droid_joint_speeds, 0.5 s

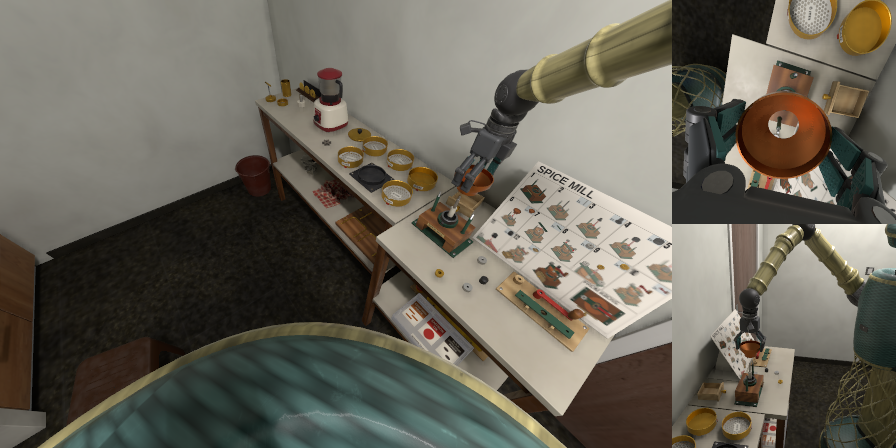R joints 135 8 26 94 -31 -50 -27, 791 -68 262, 0 1 -100, 88 -47 0, 99. Torso joints 735. Camera 120 34 729, 58 28 -77, 44 -90 0

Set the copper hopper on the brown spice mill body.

[-0.17, -0.06, -0.04, -0.03, -0.04, 0.16, 0.03, 0.20, 0.000]
